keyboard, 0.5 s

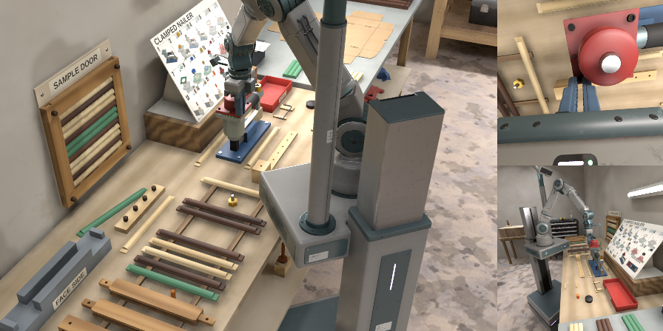R -30 989 1624, 0 100 0, 46 0 89, 7. Base. Camera 1179, 0 59 81, 100 1 0

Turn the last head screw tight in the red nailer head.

> a3 s2 e57 x7
